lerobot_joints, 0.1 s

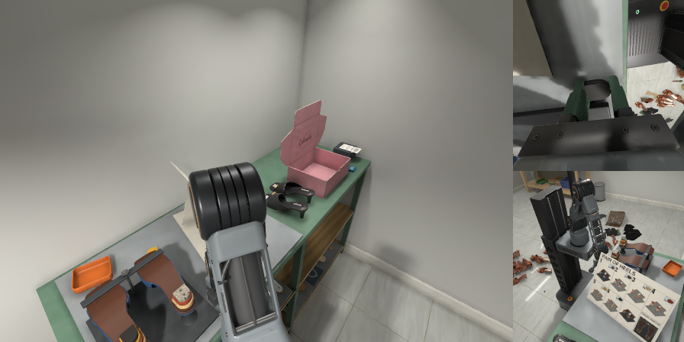R joints 29 25 137 1 18 -120, 324 -146 27, 0 1 -100, -100 0 0, 32. Torso joints 551. Base. Camera -2 98 741, 54 -65 -53, -77 -64 0
{"j1.pos": 29.1, "j2.pos": 24.6, "j3.pos": 137.3, "j4.pos": 0.7, "j5.pos": 18.3, "j6.pos": -119.9, "grip.pos": 34, "t1.pos": 550.8, "forward.pos": 0.0, "left.pos": 0.0, "turn_left.pos": 0.0}

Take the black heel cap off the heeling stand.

{"j1.pos": 29.1, "j2.pos": 24.9, "j3.pos": 137.4, "j4.pos": 0.7, "j5.pos": 17.9, "j6.pos": -119.9, "grip.pos": 0, "t1.pos": 550.8, "forward.pos": 0.0, "left.pos": 0.0, "turn_left.pos": 0.0}
